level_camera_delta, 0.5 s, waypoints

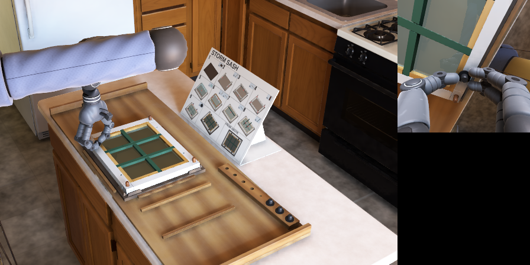R -356 1096 1610, 0 100 0, -61 0 -79, 17, tips 0 -21 159, 15 19 160, -15 19 160. Base. Camera 1150, 0 54 84, 100 -1 0

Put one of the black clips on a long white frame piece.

R499503501500500500485t500502499i500499499m500499499 B500500500
